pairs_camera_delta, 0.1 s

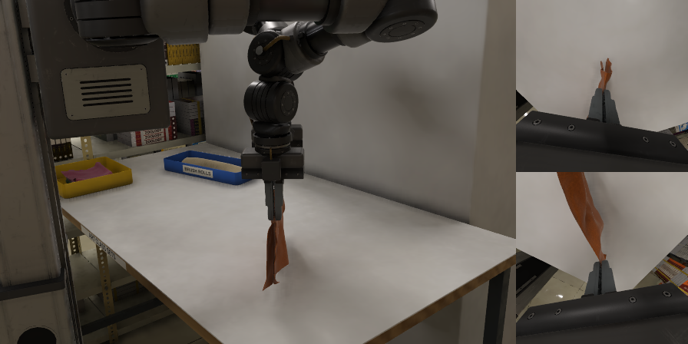R 31 76 948, 4 96 29, 99 0 -13, 2. L 46 15 1153, 4 96 29, 100 -2 -6, 2. Base. Camera 514, -4 -96 -29

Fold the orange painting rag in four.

R: position x=+6 y=+3 z=-6 rotation rx=-0.3 ry=-8.6 rz=-2.6 grip=-2 | L: position x=-24 y=+3 z=-5 rotation rx=+0.0 ry=-7.3 rz=-1.8 grip=-2 | base forward=+0 left=+0 turn_left=+0.0
